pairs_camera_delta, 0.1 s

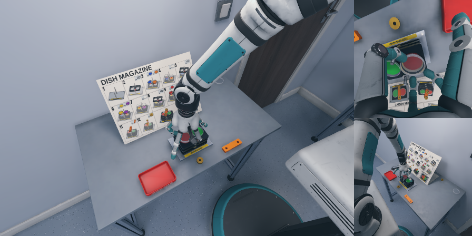R 32 70 706, 0 62 79, -73 -54 42, 51, tips 0 -33 136, 105 -34 135, 20 27 135, -20 27 135, -97 -32 142. Base. Camera 687, 0 -62 -78

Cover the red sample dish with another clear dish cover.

position x=+0 y=+4 z=+5 grip=-15 thumb thumb_x=+0 thumb_y=+8 thumb_z=-4 index index_x=+0 index_y=+0 index_z=+0 middle middle_x=-2 middle_y=-5 middle_z=-2 ring ring_x=+3 ring_y=-7 ring_z=-3 little little_x=-2 little_y=-1 little_z=-2 | base forward=+0 left=+0 turn_left=+0.0
